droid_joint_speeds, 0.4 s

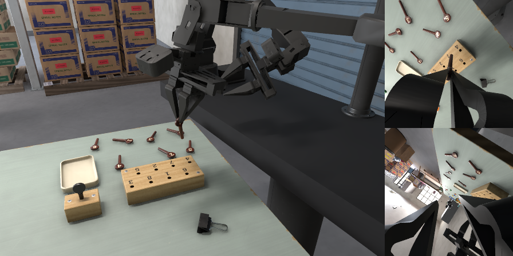R joints 94 24 102 -55 96 81, 200 -123 153, 84 -35 -41, -6 69 -72, 34. L joints 60 46 41 -6 83 79, 375 -32 145, 18 -10 -98, -30 94 -15, 5. Camera 602 426 381, -43 -78 -45, -87 49 -1

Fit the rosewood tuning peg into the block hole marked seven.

[0.00, 0.00, 0.00, 0.00, 0.00, 0.00, 0.48, 0.09, 0.06, -0.01, -0.36, -0.08, -0.48, 1.00]
